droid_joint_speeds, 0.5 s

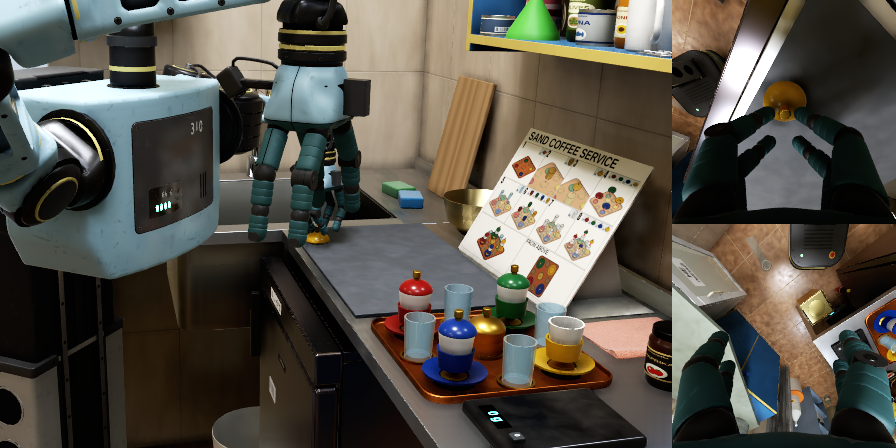R joints 148 52 -123 99 125 -101 -50, 422 -265 335, 0 0 -100, 0 100 0, 112, tips 19 -66 131, 19 66 131, -19 66 131, -19 -66 131. L joints 85 143 -100 99 -84 75 22, 71 646 50, 7 -3 -100, 37 93 0, 19, tips 19 18 131, 19 -17 131, -19 -17 131, -19 17 131. Torso joints 736. Base. Camera 709 -939 526, -35 90 -27, 93 37 3

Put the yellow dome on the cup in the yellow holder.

[0.00, 0.00, 0.00, 0.00, 0.00, 0.00, 0.00, 0.00, 0.000, 0.000, 0.000, 0.000, 0.000, 0.000, 0.000, 0.000, 0.000, 0.000, 0.000, 0.000, 0.00, 0.00, 0.00, 0.00, 0.00, 0.00, 0.00, 0.95, 0.000, -0.007, 0.000, 0.000, 0.009, -0.001, 0.000, 0.014, 0.000, 0.000, -0.011, 0.000, 0.000, 0.000, 0.000, 0.000]
